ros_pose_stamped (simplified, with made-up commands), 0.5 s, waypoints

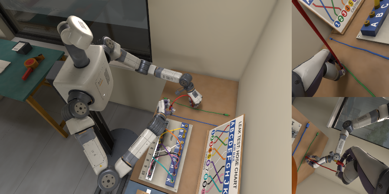R 500 -1 260, 71 59 -39, -65 76 -2, 2, tips 18 34 106, 19 57 108, 7 45 62, -10 43 56, -22 42 51. L 640 174 22, 0 6 -100, -80 60 4, 2, tips 18 -33 124, 16 -56 125, 6 -44 66, -9 -40 58, -21 -40 53. Base. Camera 527 -614 1203, -16 56 -81, 98 17 -8
right_pose: {position: {x: 0.5003, y: -0.0014, z: 0.2597}, orientation: {x: -0.294, y: 0.779, z: 0.182, w: 0.523}}
right_gripper: {position: 0.0018}
right_thumb: {thumb_x: 0.0184, thumb_y: 0.0343, thumb_z: 0.1058}
right_index: {index_x: 0.0186, index_y: 0.0569, index_z: 0.1075}
right_middle: {middle_x: 0.0066, middle_y: 0.0453, middle_z: 0.0624}
right_ring: {ring_x: -0.0102, ring_y: 0.0430, ring_z: 0.0556}
right_little: {little_x: -0.0224, little_y: 0.0425, little_z: 0.0508}
left_pose: {position: {x: 0.6404, y: 0.1738, z: 0.0222}, orientation: {x: -0.445, y: 0.895, z: 0.028, w: 0.012}}
left_gripper: {position: 0.0016}
left_thumb: {thumb_x: 0.0175, thumb_y: -0.0334, thumb_z: 0.1243}
left_index: {index_x: 0.0160, index_y: -0.0562, index_z: 0.1254}
left_middle: {middle_x: 0.0064, middle_y: -0.0437, middle_z: 0.0659}
left_ring: {ring_x: -0.0095, ring_y: -0.0400, ring_z: 0.0584}
left_little: {little_x: -0.0214, little_y: -0.0402, little_z: 0.0533}
base: {forward: 0.0000, left: 0.0000, turn_left: 0.000}

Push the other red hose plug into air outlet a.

right_pose: {position: {x: 0.4963, y: 0.0017, z: 0.2449}, orientation: {x: -0.269, y: 0.784, z: 0.162, w: 0.535}}
right_gripper: {position: 0.0000}
right_thumb: {thumb_x: 0.0190, thumb_y: 0.0460, thumb_z: 0.0998}
right_index: {index_x: 0.0201, index_y: 0.0463, index_z: 0.1015}
right_middle: {middle_x: 0.0066, middle_y: 0.0447, middle_z: 0.0619}
right_ring: {ring_x: -0.0107, ring_y: 0.0423, ring_z: 0.0548}
right_little: {little_x: -0.0214, little_y: 0.0420, little_z: 0.0503}
left_pose: {position: {x: 0.6388, y: 0.1720, z: 0.0521}, orientation: {x: -0.441, y: 0.897, z: 0.026, w: 0.008}}
left_gripper: {position: 0.0005}
left_thumb: {thumb_x: 0.0191, thumb_y: -0.0544, thumb_z: 0.1173}
left_index: {index_x: 0.0197, index_y: -0.0353, index_z: 0.1169}
left_middle: {middle_x: 0.0064, middle_y: -0.0448, middle_z: 0.0627}
left_ring: {ring_x: -0.0105, ring_y: -0.0415, ring_z: 0.0568}
left_little: {little_x: -0.0215, little_y: -0.0418, little_z: 0.0505}
